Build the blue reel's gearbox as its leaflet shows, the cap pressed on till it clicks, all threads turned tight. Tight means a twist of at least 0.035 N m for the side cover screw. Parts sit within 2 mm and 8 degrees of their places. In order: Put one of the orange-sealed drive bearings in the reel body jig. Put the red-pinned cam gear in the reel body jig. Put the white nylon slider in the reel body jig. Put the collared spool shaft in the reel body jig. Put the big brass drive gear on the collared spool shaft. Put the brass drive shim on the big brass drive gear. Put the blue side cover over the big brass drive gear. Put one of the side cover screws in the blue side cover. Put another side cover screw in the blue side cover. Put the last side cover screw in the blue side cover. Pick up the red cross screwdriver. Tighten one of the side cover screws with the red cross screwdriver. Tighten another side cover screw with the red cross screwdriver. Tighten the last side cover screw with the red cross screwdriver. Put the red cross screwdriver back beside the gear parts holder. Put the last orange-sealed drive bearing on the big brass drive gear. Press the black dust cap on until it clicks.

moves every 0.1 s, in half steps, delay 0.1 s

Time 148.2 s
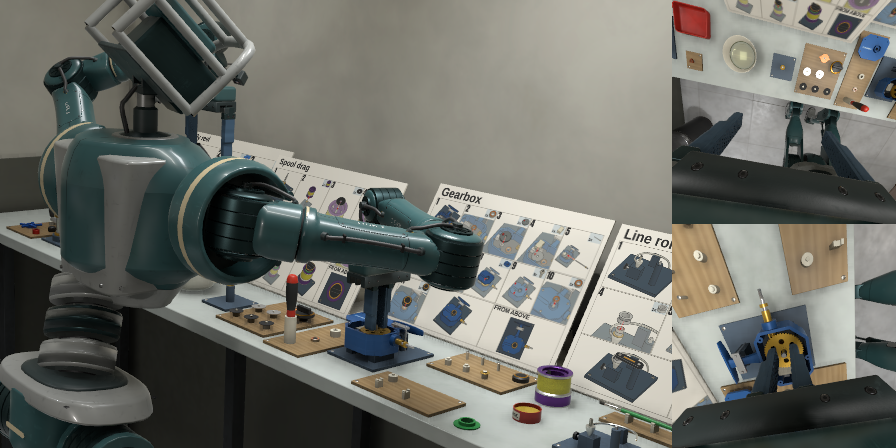C512 R524643699500600500424500435017e545593628 L441577760500600500565500424110e372549772

R512472494
R534472485
R560480473
R580490463
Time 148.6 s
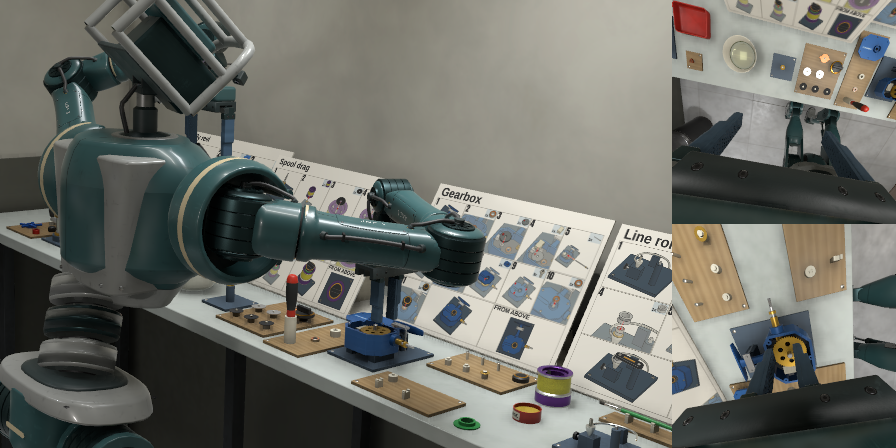C512 R529638697500600500424500434026e545590625 L441577760500600500565500424110e372549772

R592498458
R594506457
R594512457501500498500
R593518459
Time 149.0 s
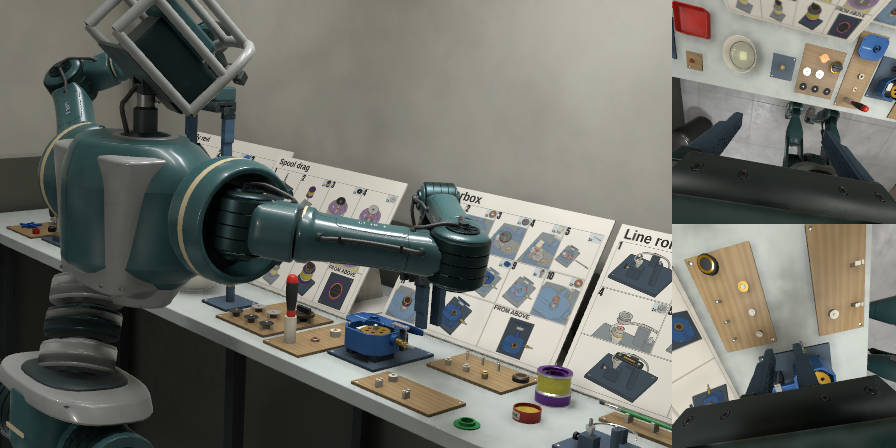C512 R549638688499600500424500434026e546589614 L441577760500600500565500424110e372549772

R585524461
R571526468
R554526475
R536526484501500498500
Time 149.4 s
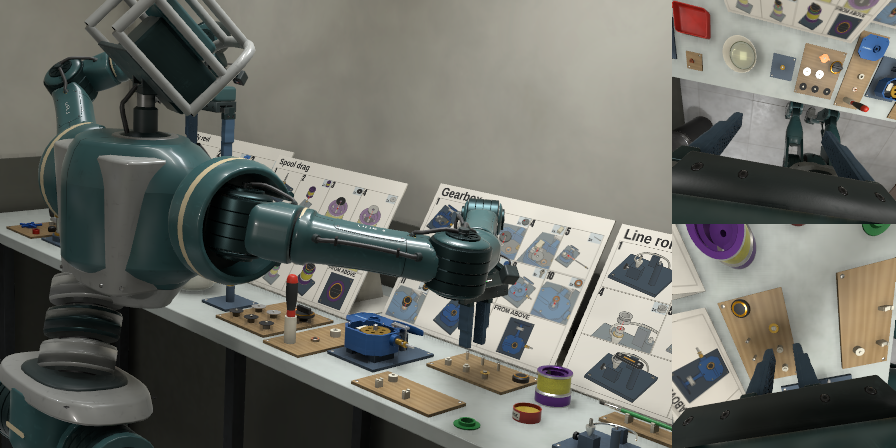C512 R566643680500600500424500434026e545590608 L441577760500600500565500424110e372549772

R522524491
R512518494
R505514498
hold
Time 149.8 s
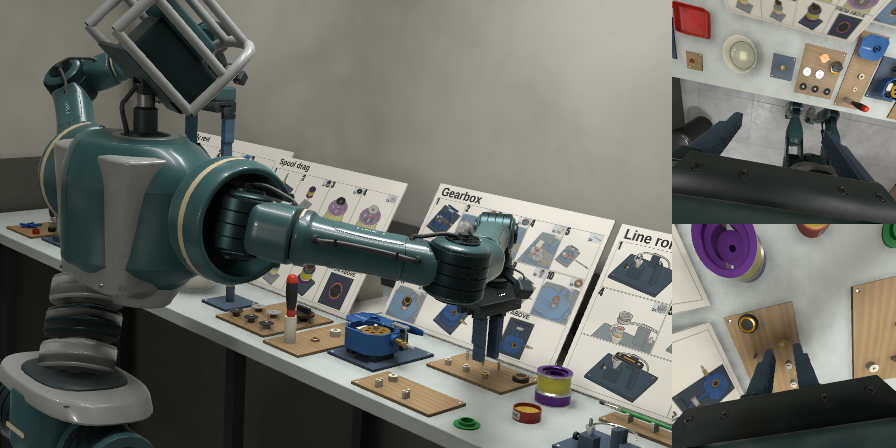C512 R570648677501600501425501434026e545592606 L441577760500600500565500424110e372549772

hold
hold
hold
R500508500
R499516502
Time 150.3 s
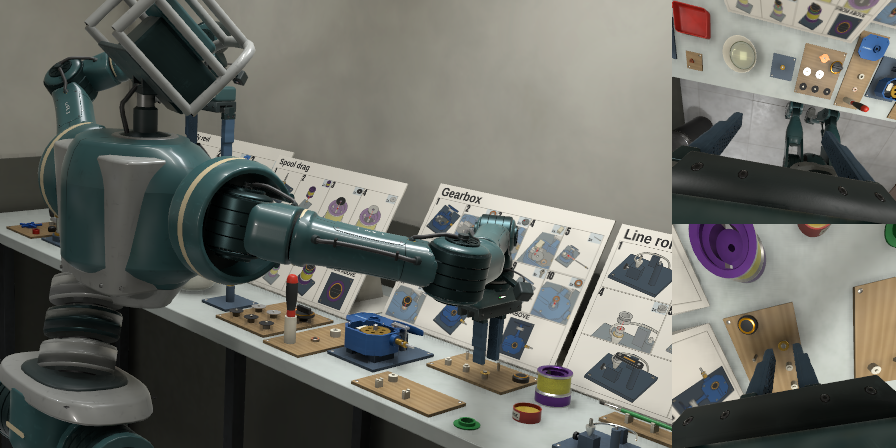C512 R570648677501600501425501434026e545592606 L441577760500600500565500424110e372549772

R499522502
R502522501
R500518500
R500512500
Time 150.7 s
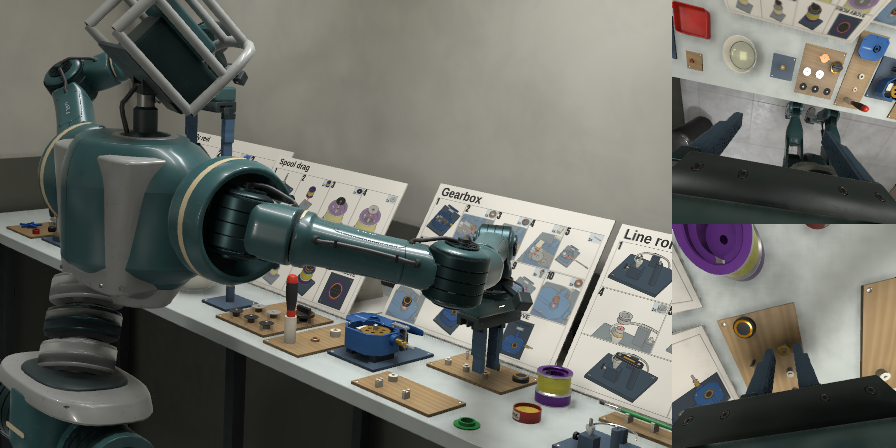C512 R570653678501600500425501434026e545594607 L441577760500600500565500424110e372549772

hold
hold
R500500500500500500486
hold
hold
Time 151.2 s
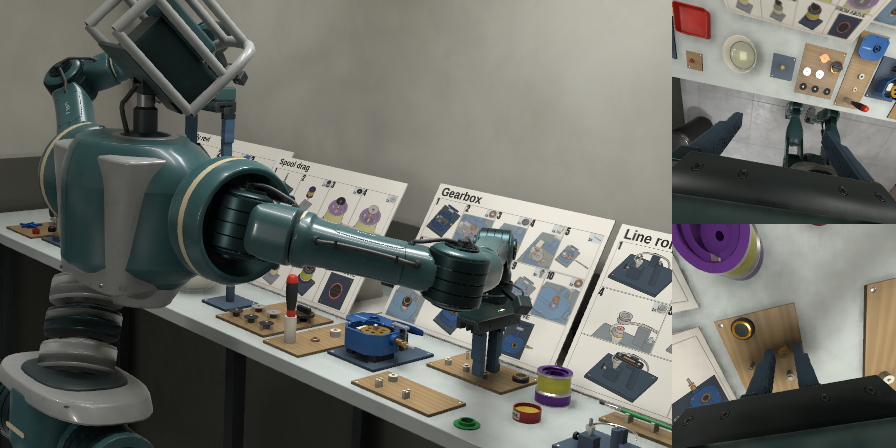C512 R570654678501600501425501434025e544594607 L441577760500600500565500424110e372549772

hold
hold
R500500500500500500495
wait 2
R500486500
R497470501
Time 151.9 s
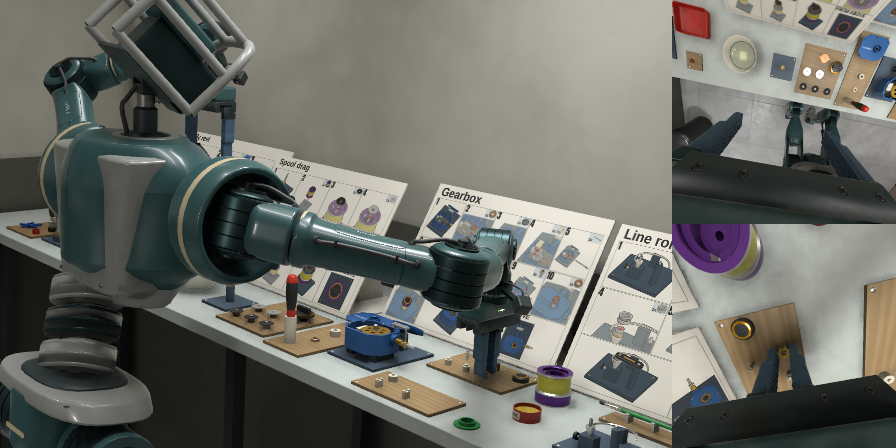C512 R570654678501600500425501434016e544594607 L441577760500600500565500424110e372549772

R486460506
R472458513
R451458523
R430462530e504484515
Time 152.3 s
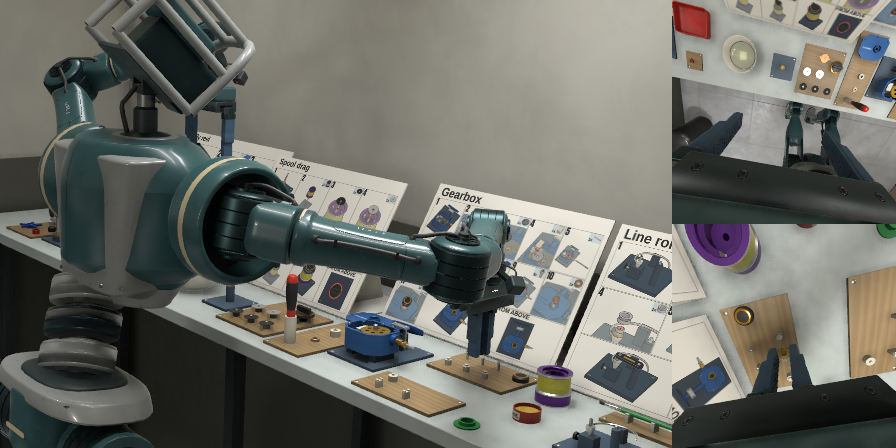C512 R566645680501600501424501435016e545592607 L441577760500600500565500424110e372549772

R418468536
R415476539
R415482539
R415486539
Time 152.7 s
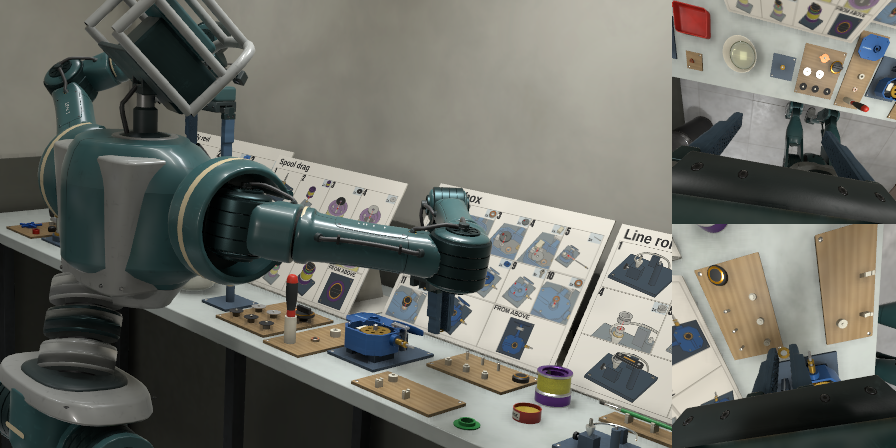C512 R548639688501600501425501434016e546589612 L441577760500600500565500424110e372549772

R418490536
R424496532
R438500528
R452504521
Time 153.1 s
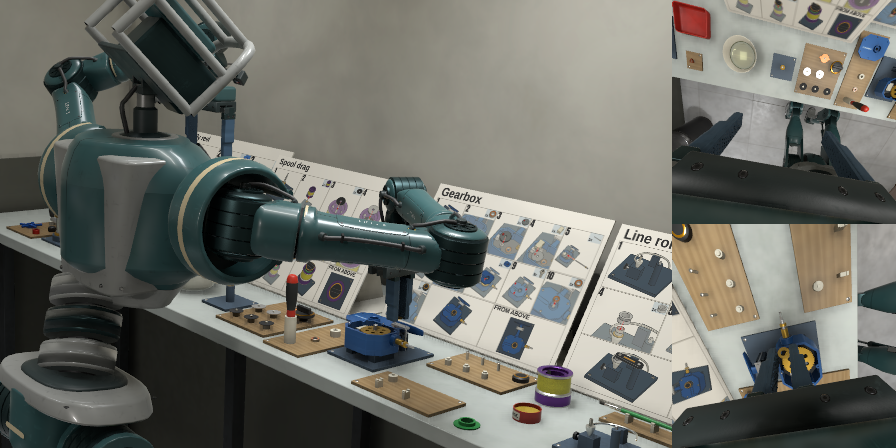C512 R531637696501600501424501434016e546590621 L441577760500600500565500424110e372549772

R466508515
R477510511501500503500
R486508506
R492508503
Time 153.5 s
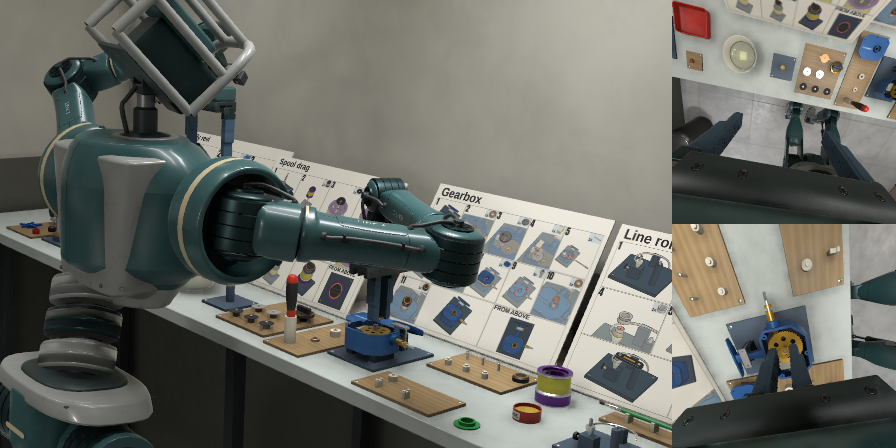C512 R525639699500600501424500434016e545591627 L441577760500600500565500424110e372549772

hold
R499502502
hold
hold
hold
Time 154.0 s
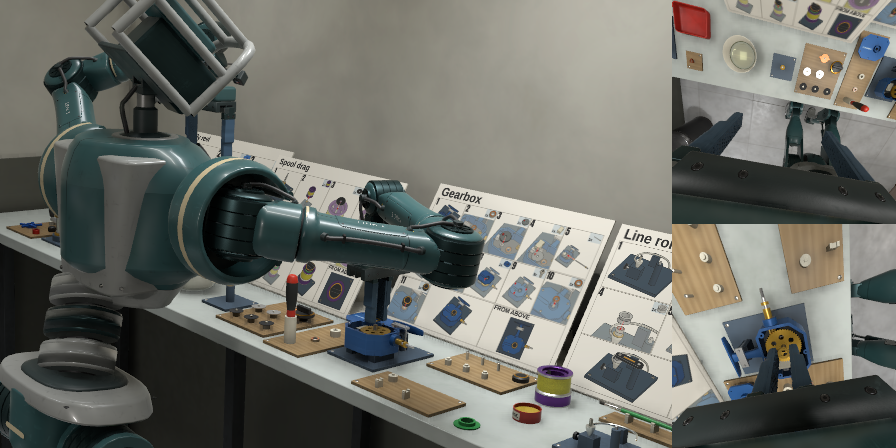C512 R524640700499600501424500434016e545592627 L441577760500600500565500424110e372549772

R500504500
R502508501
R503510499
R500510500
R500510500501500498500
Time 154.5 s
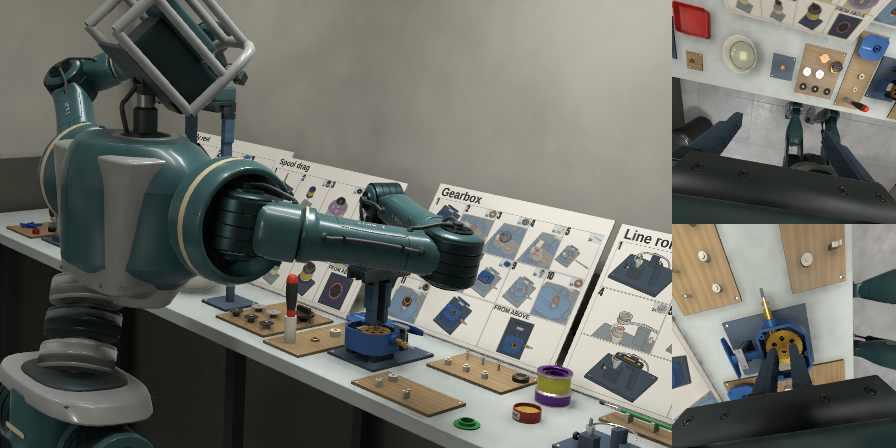C512 R524641700499600501424500434016e545592627 L441577760500600500565500424110e372549772

R500510500
R500510500
R500510500
hold
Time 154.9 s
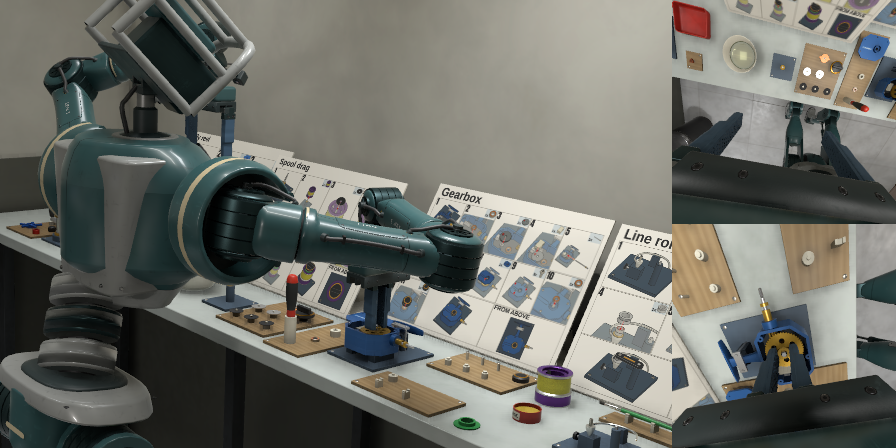C512 R524643700500600501424501434016e545593627 L441577760500600500565500424110e372549772

hold
hold
R500500500500500500510
R500500500500500500508
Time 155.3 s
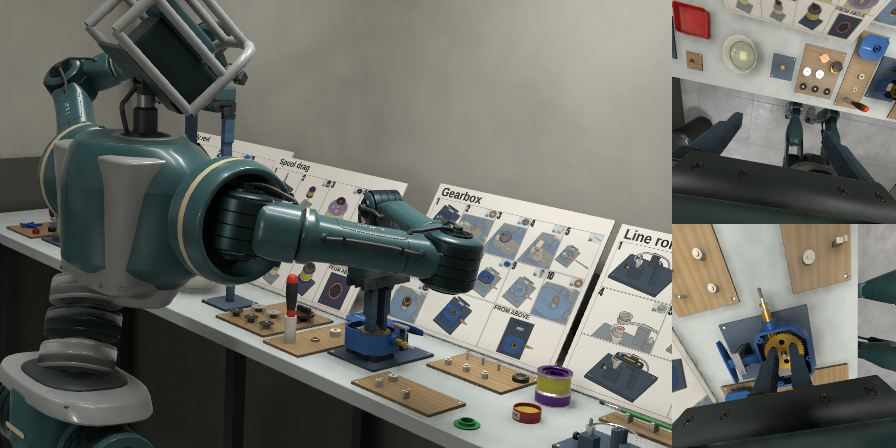C512 R524644700500600501424501434016e545594627 L441577760500600500565500424110e372549772

hold
hold
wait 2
R500486500500500500512
R500474504
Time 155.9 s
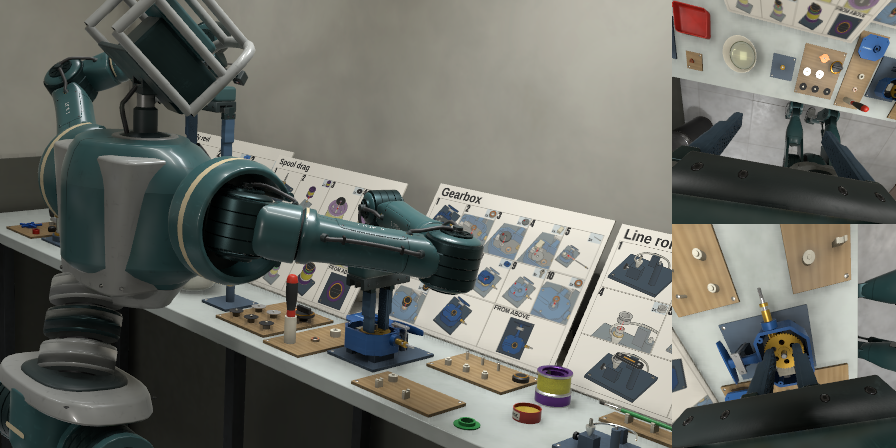C512 R524644700500600501424501434024e545594627 L441577760500600500565500424110e372549772

R500472522
R501480543
R504490566
R502500583
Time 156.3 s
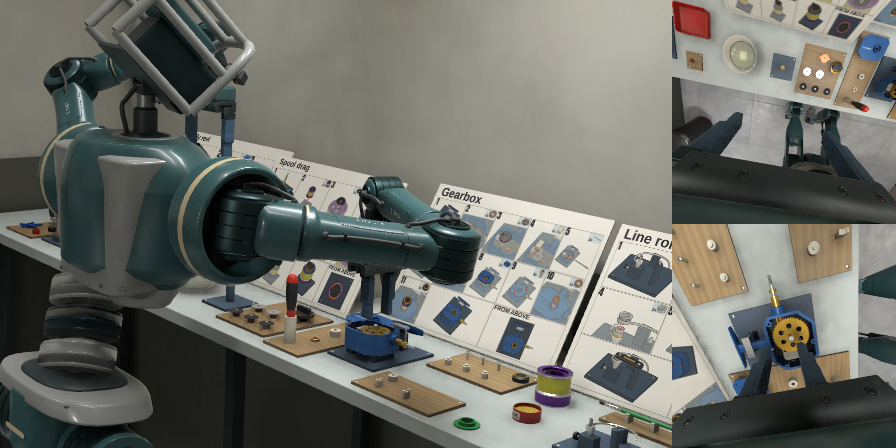C512 R524638706500600501424501435036e544591632 L441577760500600500565500424110e372549772

R500508591
R502514592
R503518586
R502520579
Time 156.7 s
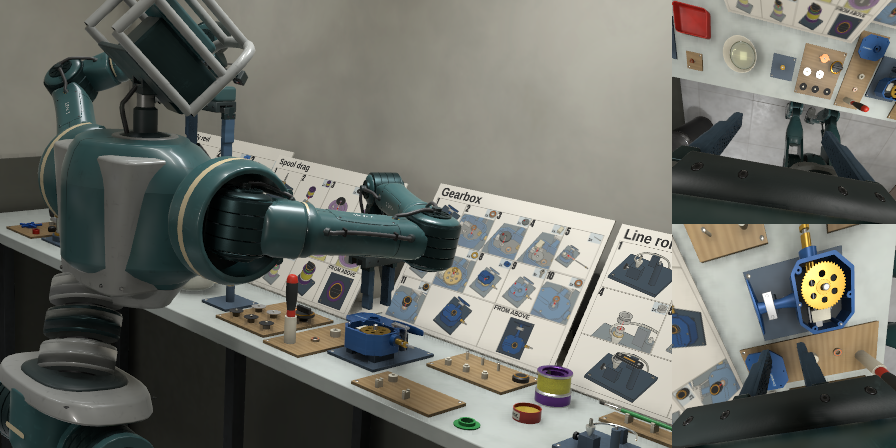C512 R525640725500600501424500435036e539591649 L441577760500600501565500424110e372549772

R502520565501500498500
R502518550
R503518535
R502518523
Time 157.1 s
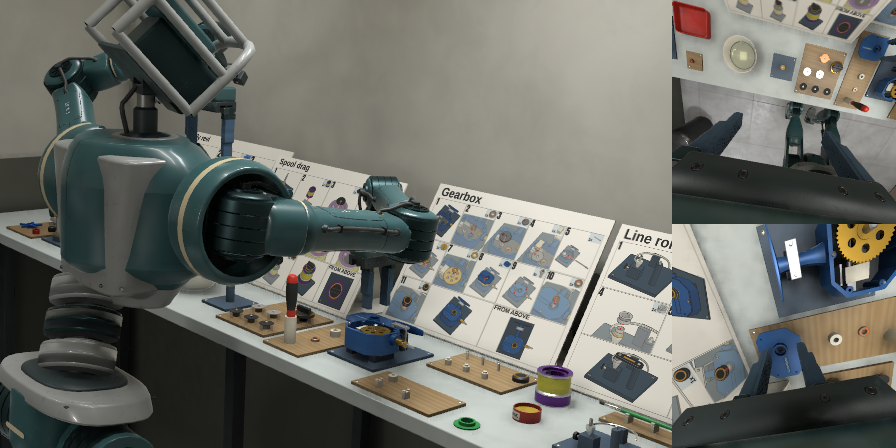C512 R526644738500600500424500435036e532591662 L441577760500600501565500424110e372549772

R500514513
R499510506
hold
hold
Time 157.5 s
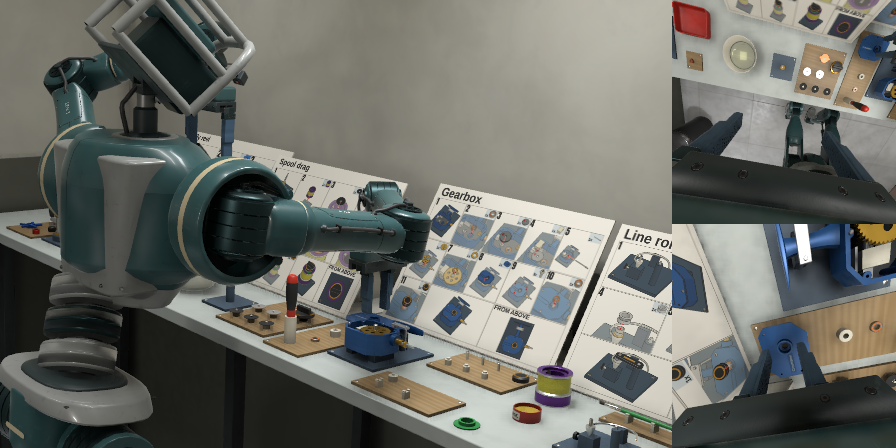C512 R526647741500600501424501435036e529592665 L441577760500600500565500424110e372549772

R500500500
hold
R500502500
R500506500
R498512499
R498516499
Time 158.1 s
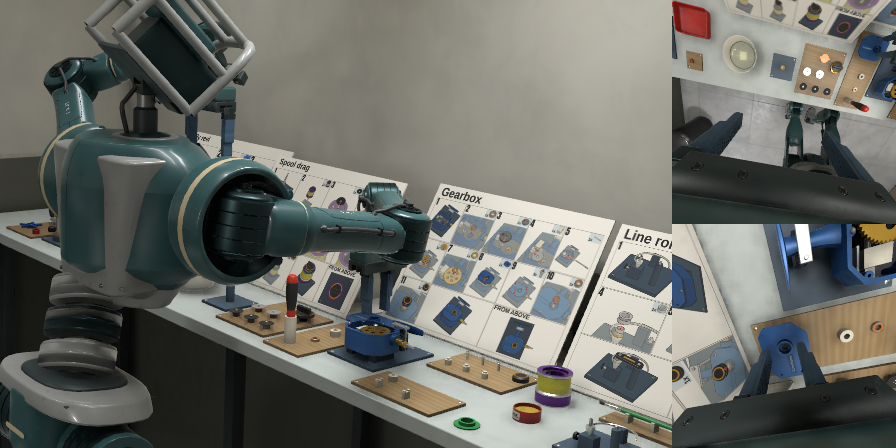C512 R526648741500600501424501434036e529593665 L441577760500600500565500424110e372549772

R498518499
R500514500
R500510500
hold
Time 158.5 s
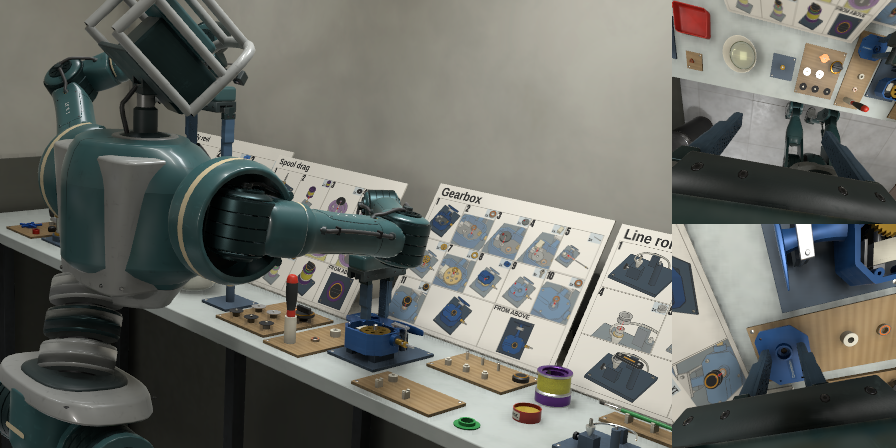C512 R526651740500600501424501435036e529595665 L441577760500600500565500424110e372549772

hold
R500500500500500500480
hold
hold
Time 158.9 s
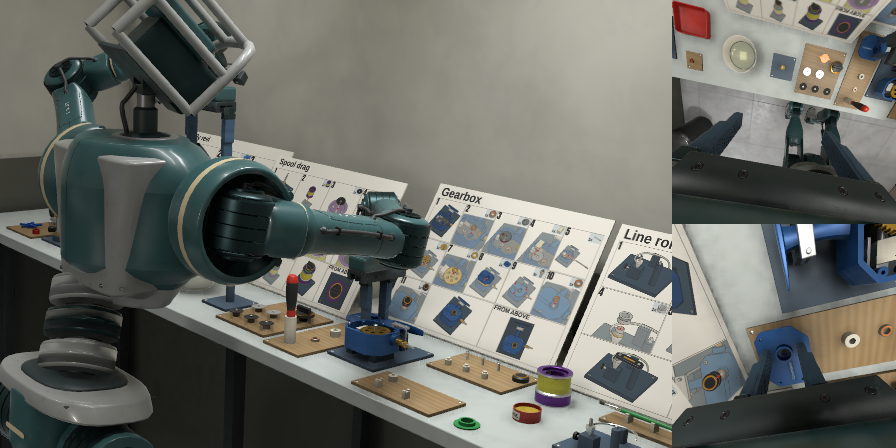C512 R525652740500600501424501434031e529595665 L441577760500600500565500424110e372549772

hold
hold
R500500500500500500492
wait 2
R500486500
R499470497
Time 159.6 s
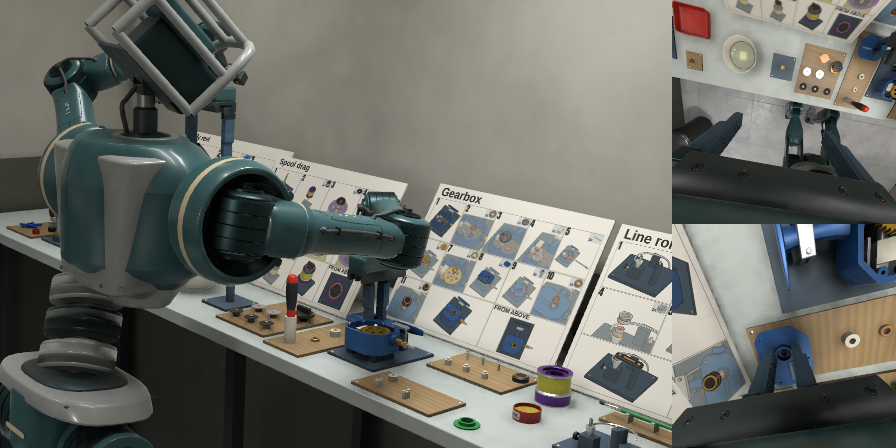C512 R525652740500600501424501434023e529595665 L441577760500600500565500424110e372549772

R499456484
R500452464
R499456442
R500462422
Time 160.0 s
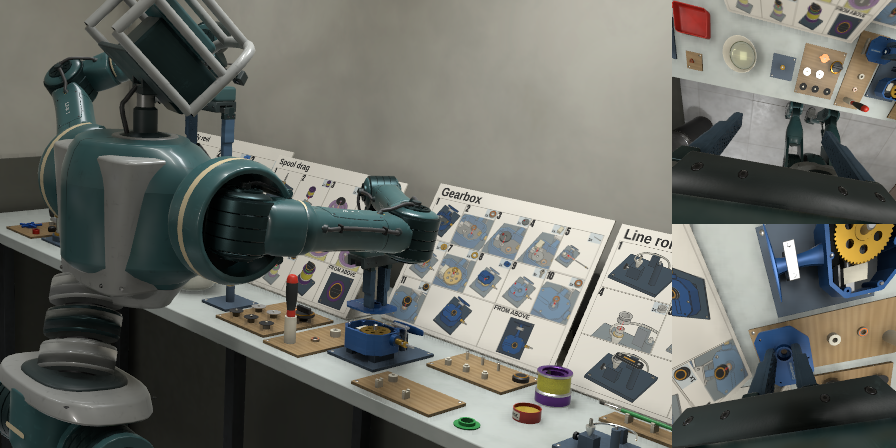C512 R525642735501600501424501434023e532591662 L441577760500600500565500424110e372549772

R499470411
R498476408
R497484410
R498492417
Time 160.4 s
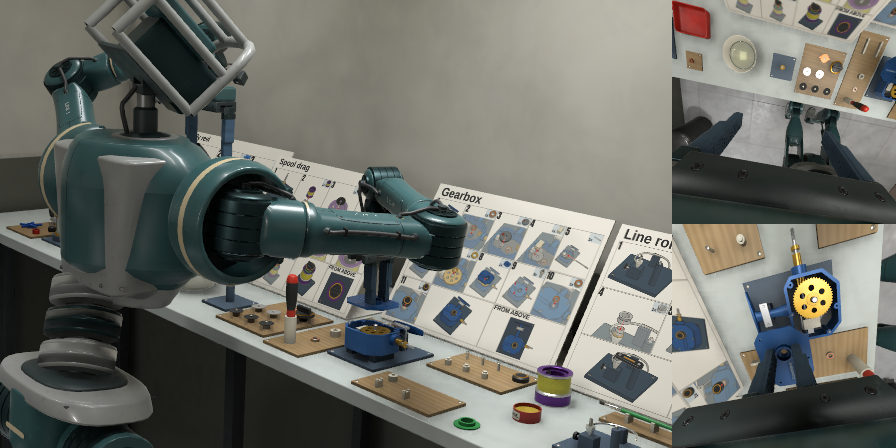C512 R525636716501600502424502434023e541589645 L441577760500600500565500424110e372550772

R498498430
R500502445
R499508460
R500510473
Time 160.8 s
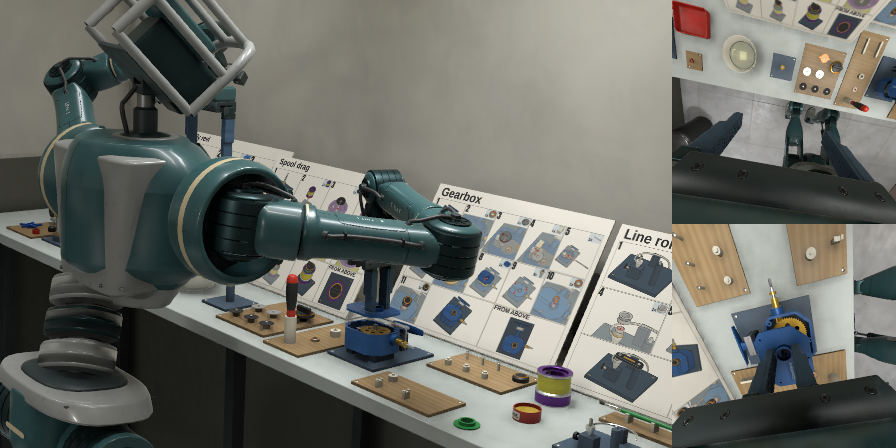C512 R524636702501600501424501434023e545590631 L441577760500600500565500424110e372550772

R499510484
R499510493499502502500
hold
hold
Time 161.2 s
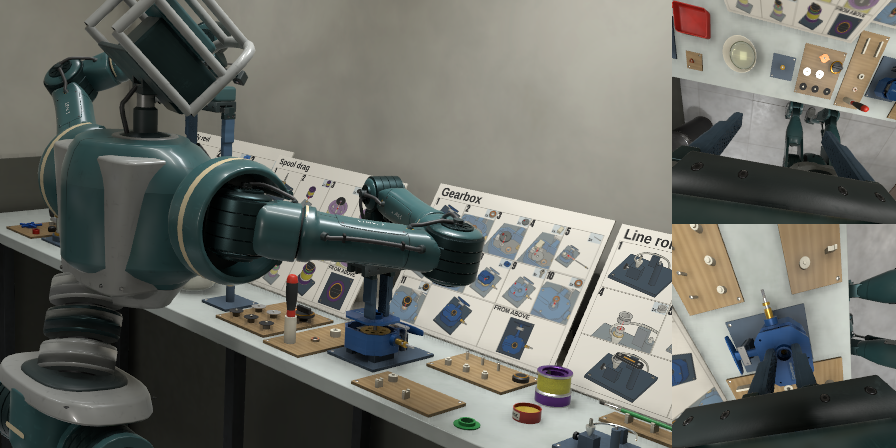C512 R524638699500600501424500435023e545591628 L441577760500600500565500424110e372550772

hold
R500502500
R500506500501498498500
R500508500
R500508500
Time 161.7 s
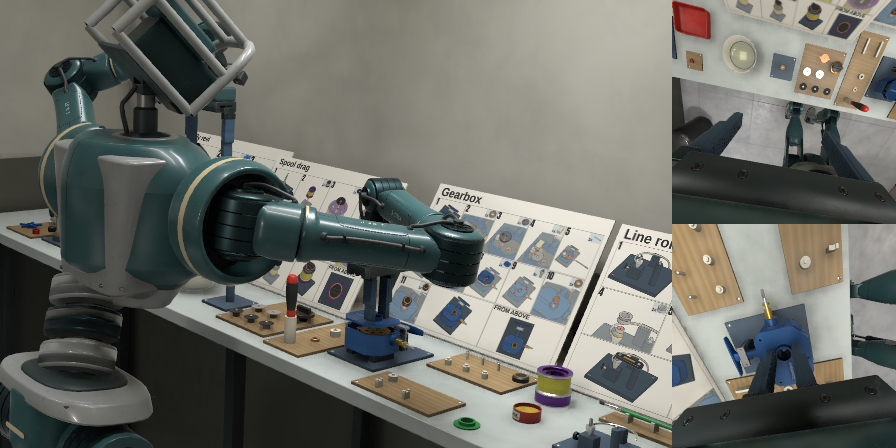C512 R524639699500600501424501434023e545591627 L441577760500600500565500424110e372549772

R502508501
R502510501
R500510500
R498510499
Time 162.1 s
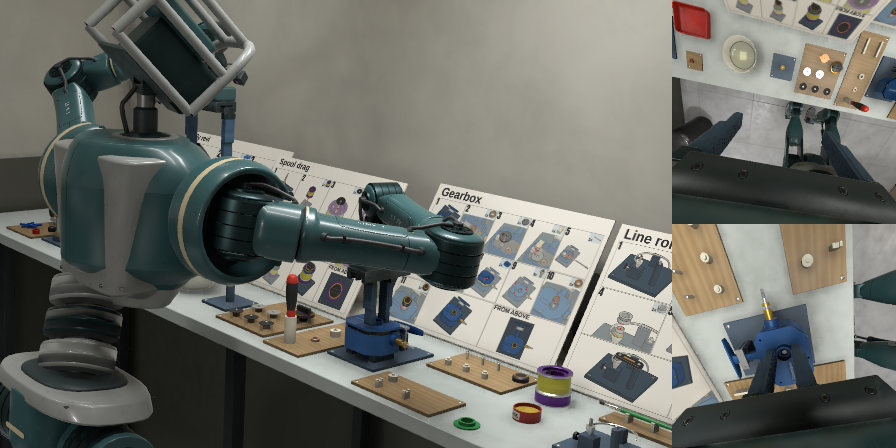C512 R524641700501600501424501435023e545592627 L441577760500600500565500424110e372549772

hold
R501502498
hold
R500500500
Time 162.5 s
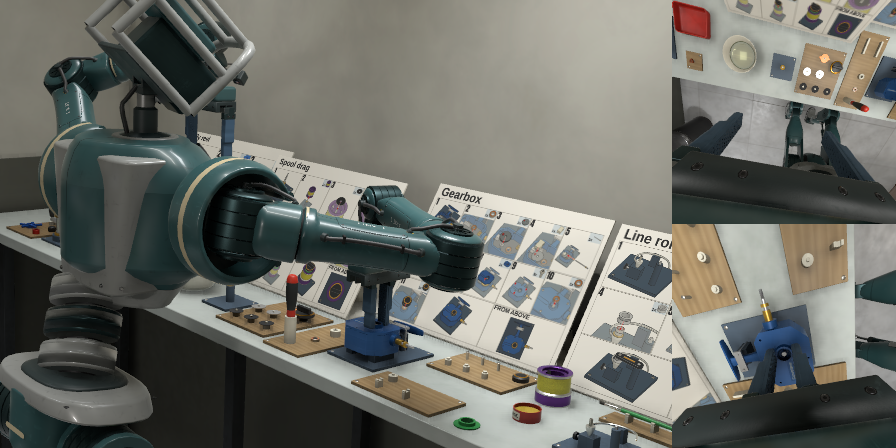C512 R524642699501600501424501434023e545593627 L441577760500600500565500424110e372549772

hold
R500500500500500500510
hold
hold
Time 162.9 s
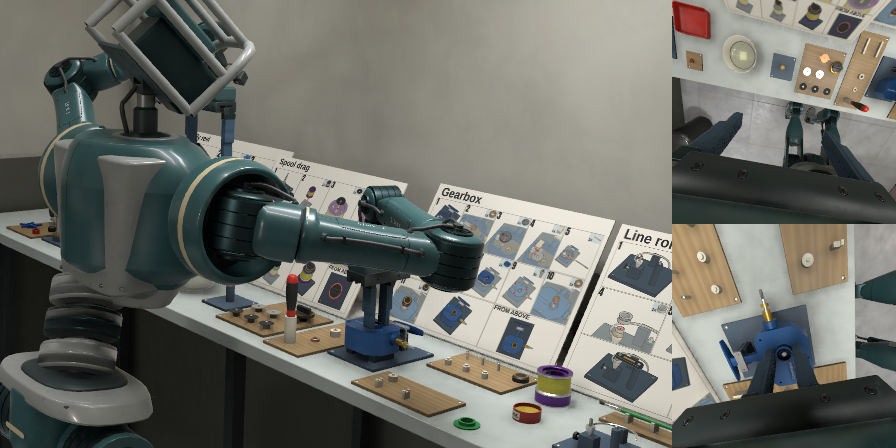C512 R524642699501600501424501435029e545593627 L441577760500600500565500424110e372549772

hold
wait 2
R506488501500500500483
R515476501
R539476503
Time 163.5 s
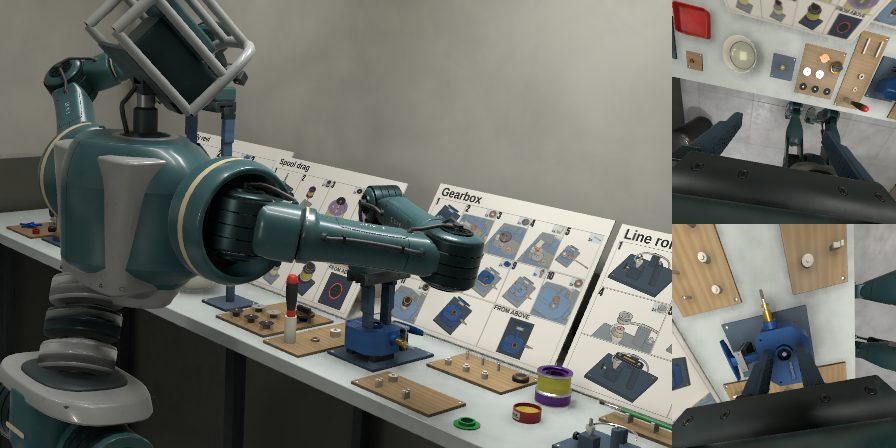C512 R525641699501600501424501434030e545592627 L441577760500600500565500424110e372549772

R566488505
R588500507
R600510509
R602516509
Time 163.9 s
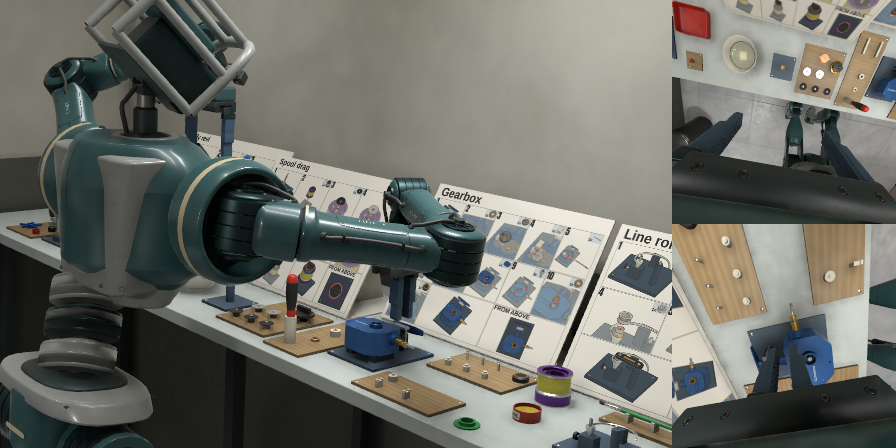C512 R538638700500600501424501435016e545590625 L441577760500600500565500424110e372549772

R597522507
R580524505
R562524505
R545522504
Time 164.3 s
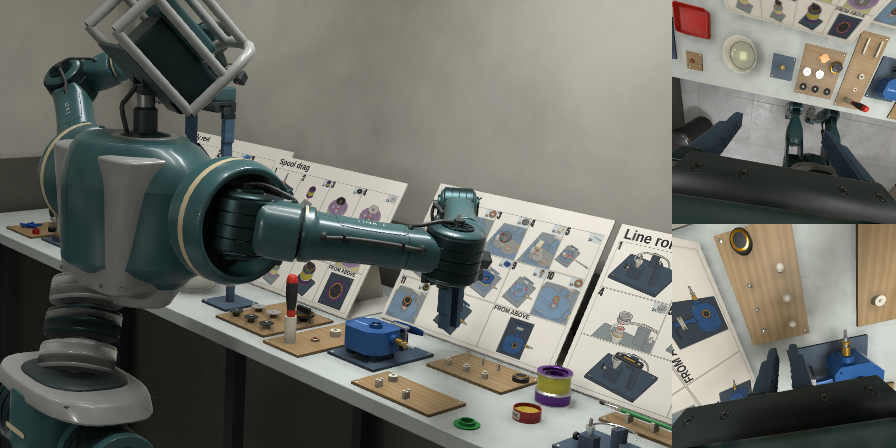C512 R558642701500600501424501435016e545591627 L441577760500600500565500424110e372549772

R531518504
R519514502
R508512502
hold
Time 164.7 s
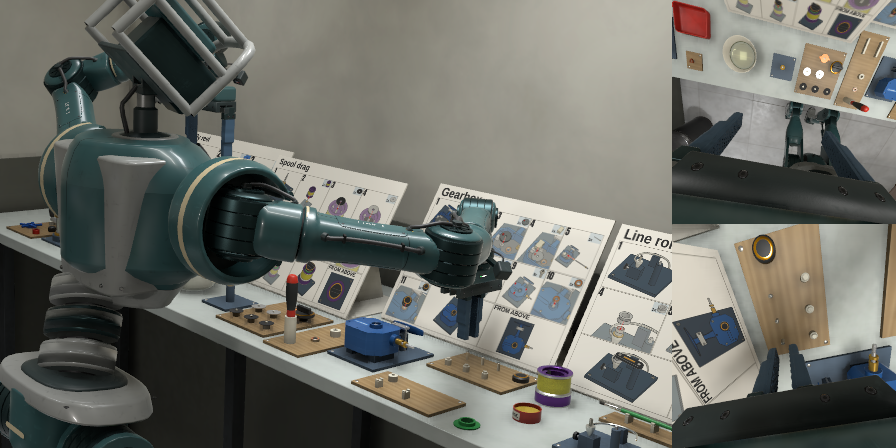C512 R566646702500600501425501434016e545592629 L441577760500600500565500424110e372549772

hold
R500500500
hold
R500502500
R500508500
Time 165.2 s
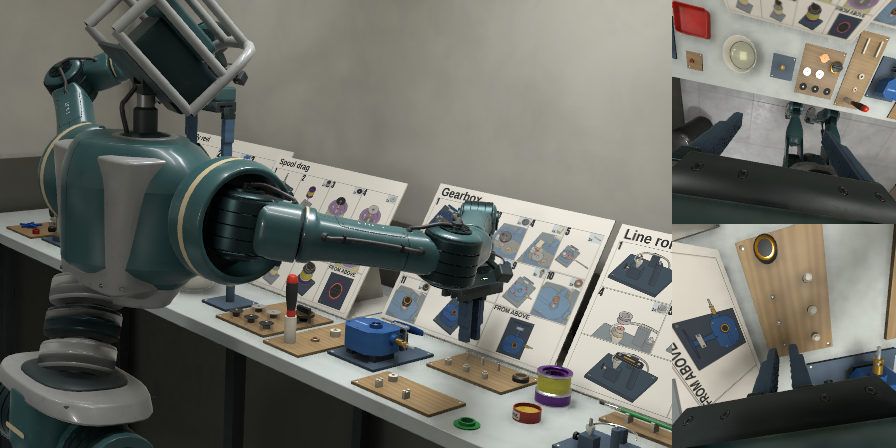C512 R566647702501600501425501434016e545592629 L441577760500600500565500424110e372549772

R500516500
R500522500
R498524499498500499500
R500518500
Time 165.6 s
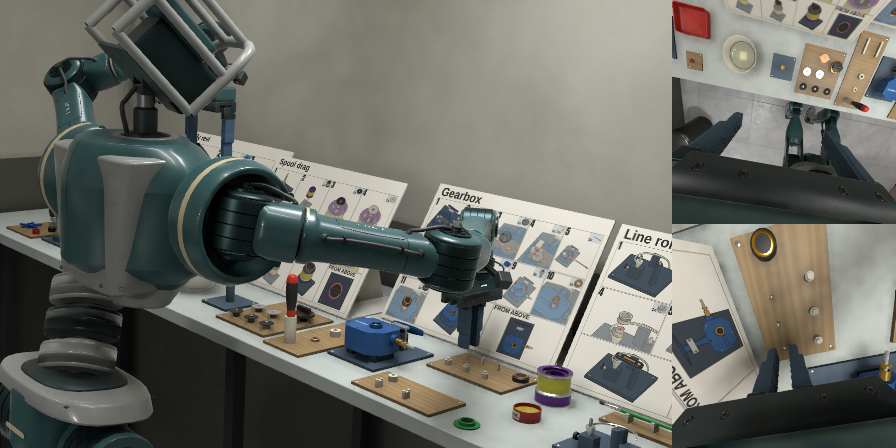C512 R566651702501600501424501434016e545594629 L441577760500600500565500424110e372549772

R499512502
R500506500
R500502500
R500500500500500500497
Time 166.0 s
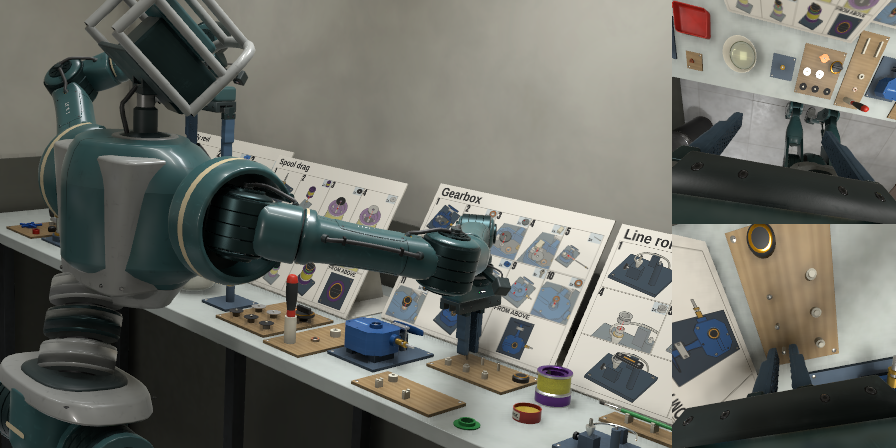C512 R566653702501600500424501434016e544595630 L441577760500600500565500424110e372549772

R500500500500500500496
hold
R500500500500500500497
hold
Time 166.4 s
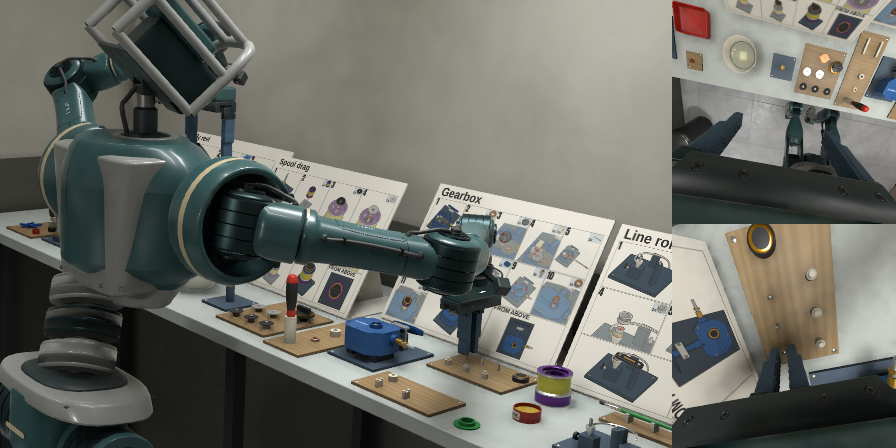C512 R566653702501600500424501434008e544595630 L441577760500600500565500424110e372549772

R500500500500500500497
hold
hold
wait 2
R500486500500500500508
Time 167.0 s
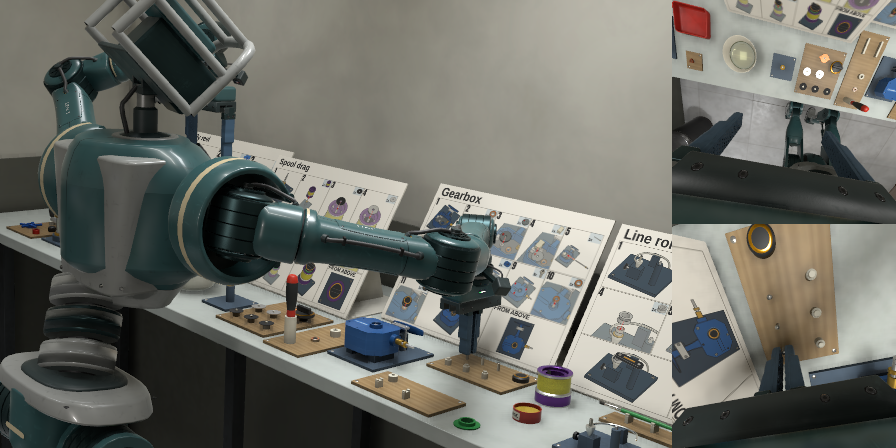C512 R566653702501600500424501434005e544595630 L441577760500600500565500424110e372549772

R497470501
R489456499
R475454497
R452458494
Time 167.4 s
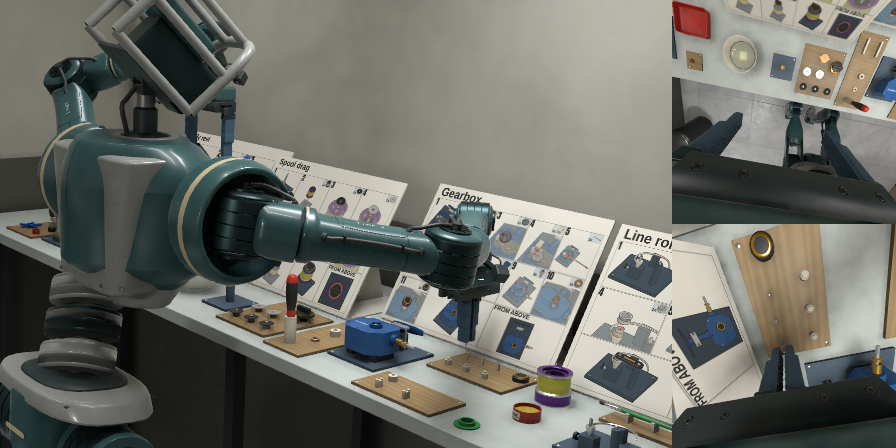C512 R564646702501600500424501434005e545593629 L441577760500600500565500424110e372549772

R428462492
R414468489
R408474489e503488490
R403482489
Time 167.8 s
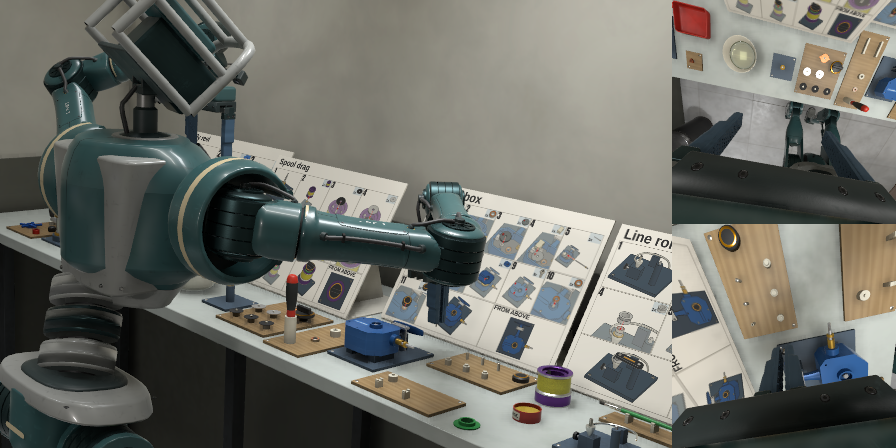C512 R548638700502600501424502434005e545590625 L441577760500600500565500424110e372549772

R403488489
R409492491
R415496492
R430502493
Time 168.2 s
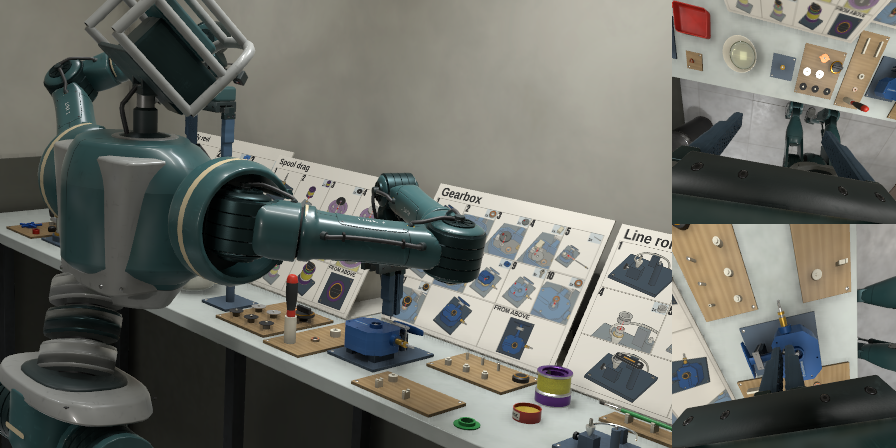C512 R528636699501600501424502435005e546589626 L441577760500600500565500424110e372550772

R445506494501500503500
R462508495
R475508497
R483510498
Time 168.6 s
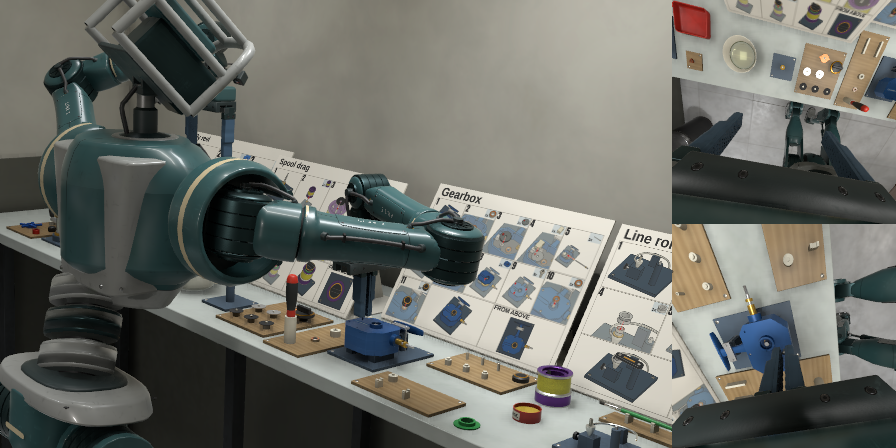C512 R517637698500600501424501435005e545590628 L441577760500600500565500424110e372550772

R489510499
hold
hold
hold
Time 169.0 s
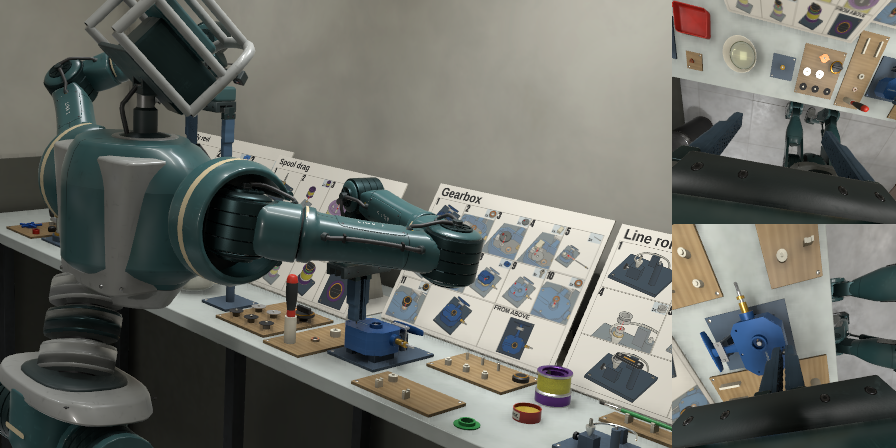C512 R515639697500600501424501435005e545592628 L441577760500600500565500424110e372550772

R502502501500500500490
R502506501
R502510501498500499500
R501512503
R499510502
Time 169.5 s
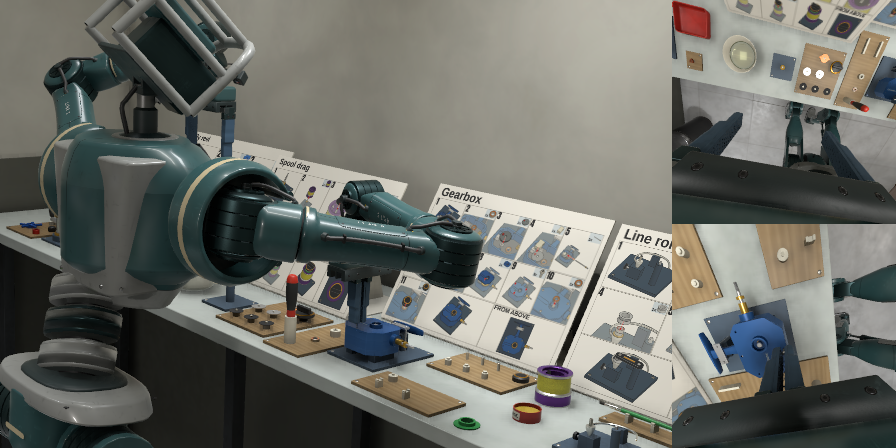C512 R516640698501600500424501435005e545592629 L441577760500600500565500424110e372550772

R500508500
R500508500
R500508500
R500500500
hold
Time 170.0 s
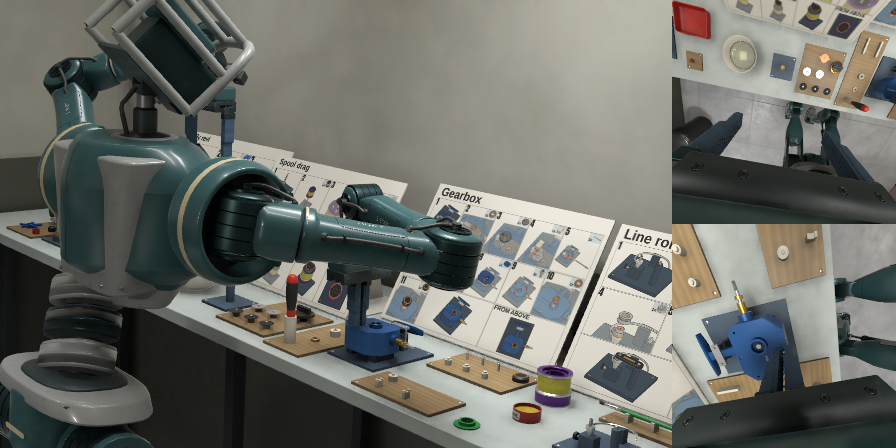C512 R516641698501600500424501435005e545593629 L441577759500600501565500424110e372550772

hold
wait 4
R499502497
hold
hold
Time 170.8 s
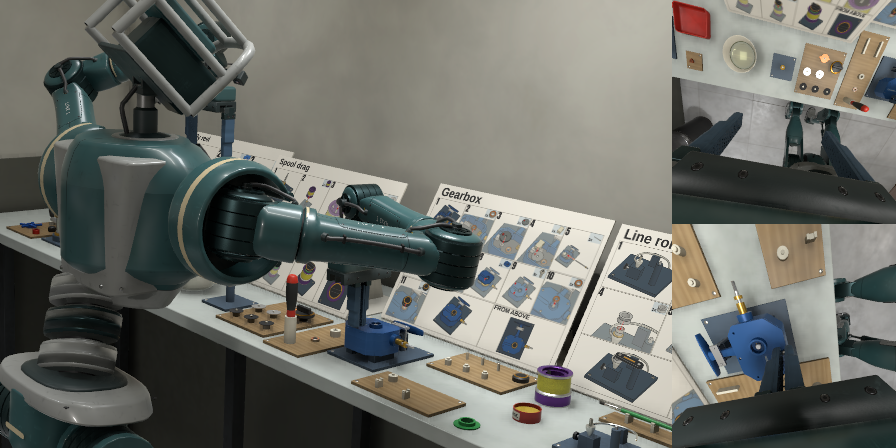C512 R515641698501600500424501434005e545593629 L441577760500600500565500424110e372550772

R500504500
hold
hold
hold
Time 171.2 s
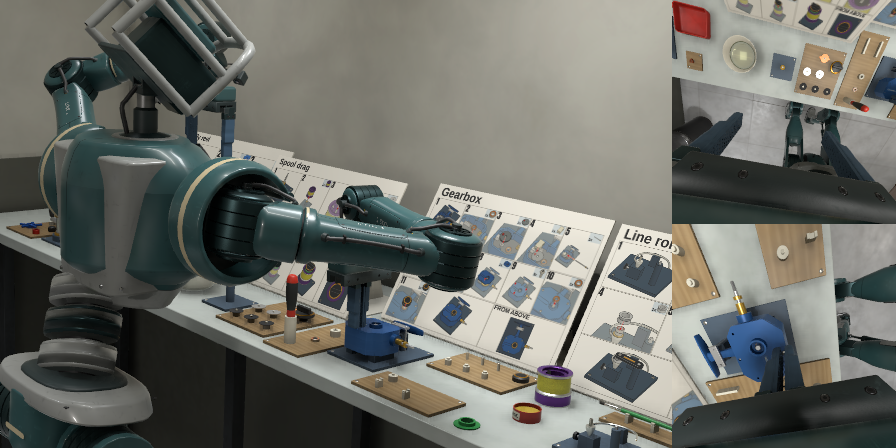C512 R516642698501600500424501435005e545593629 L441577760500600500565500424110e372550772

R498502499
hold
R498504499
hold
R501504498
R500502500
hold
R500504500
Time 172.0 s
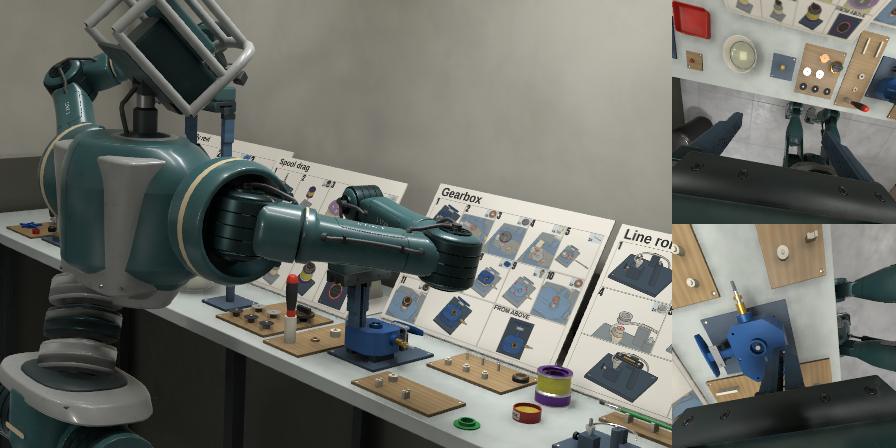C512 R516642698501600500424501435005e545593629 L441577760500600500565500424110e372550772

hold
hold
R500500500
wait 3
R500500500500500500510
hold
hold
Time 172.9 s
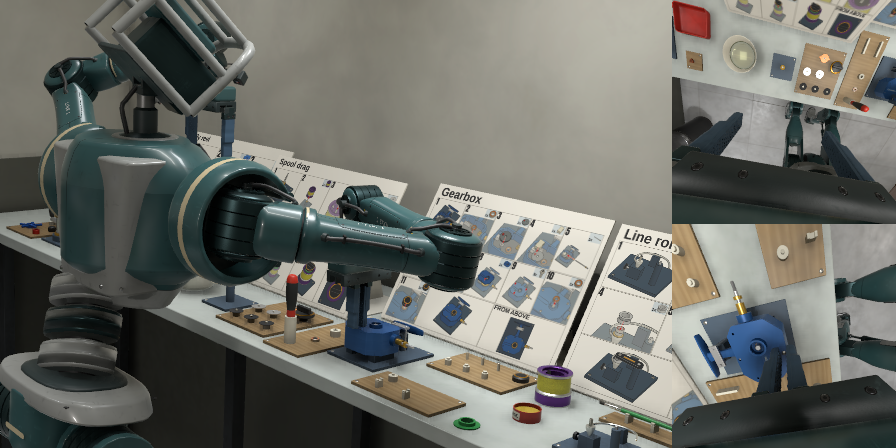C512 R516642698501600500424501434013e545593629 L441577760500600500565500424110e372550772

hold
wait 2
R500486500
R505472498
R523466498
